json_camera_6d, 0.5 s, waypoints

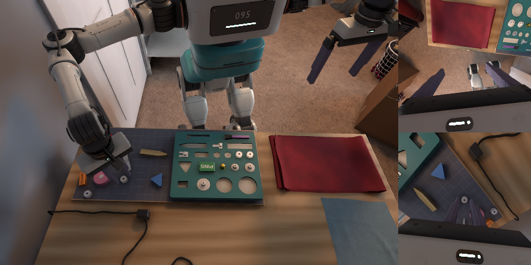R -244 136 703, 1 56 83, -77 53 -35, 30. L 394 -170 660, 0 56 83, -97 19 -13, 128. Camera 702, 0 -56 -83
{"right": {"position": [-0.244, 0.136, 0.703], "rotation": [0.634, 0.636, -0.439, -0.773, 0.526, -0.354], "gripper": 0.030}, "left": {"position": [0.394, -0.170, 0.660], "rotation": [0.230, 0.806, -0.545, -0.973, 0.192, -0.127], "gripper": 0.128}}

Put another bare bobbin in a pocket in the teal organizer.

{"right": {"position": [-0.244, 0.145, 0.716], "rotation": [0.635, 0.636, -0.439, -0.772, 0.526, -0.356], "gripper": 0.030}, "left": {"position": [0.394, -0.170, 0.660], "rotation": [0.230, 0.807, -0.545, -0.973, 0.192, -0.127], "gripper": 0.128}}
